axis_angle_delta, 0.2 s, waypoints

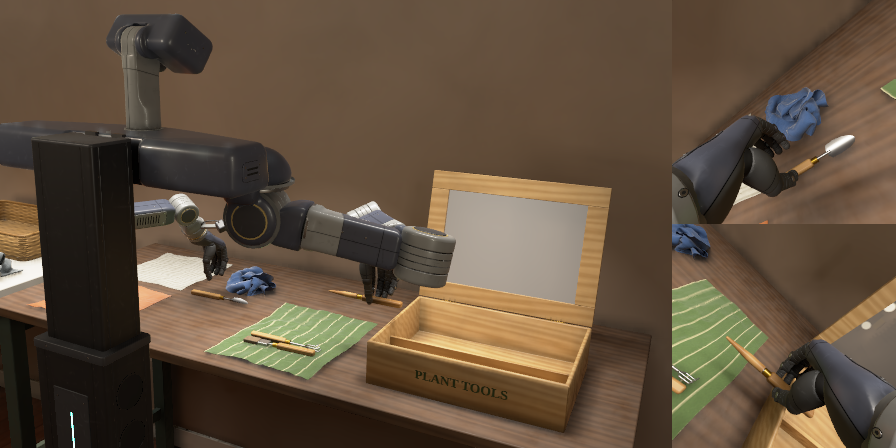R 472 -264 973, 0 -1 -100, 99 14 0, 12, tips 16 32 125, 21 61 125, 4 58 125, -12 56 122, -27 56 109. L 599 280 896, 0 0 -100, -100 -3 0, 33, tips 15 -23 124, 21 -71 125, 4 -71 125, -12 -71 122, -28 -73 109. Base. Camera -922 -873 1538, 86 44 -25, 46 -89 2

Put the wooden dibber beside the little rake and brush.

right position: -1.0 3.2 -1.3; rotation: 0.30 -0.29 0.91 0.4; gripper: 0.0; thumb: 0.0 1.7 -0.5; index: -0.1 -0.9 -0.3; middle: 0.0 -0.6 -0.2; ring: 0.0 -0.3 -0.1; little: 0.0 -0.1 0.0
left position: 0.0 0.0 -0.9; rotation: 0.56 0.09 -0.82 0.2; gripper: 3.2; thumb: 0.0 0.0 0.0; index: 0.0 0.0 0.0; middle: 0.0 0.0 0.0; ring: 0.0 0.0 0.0; little: 0.0 0.0 0.0
base: 0.0 0.0 0.0
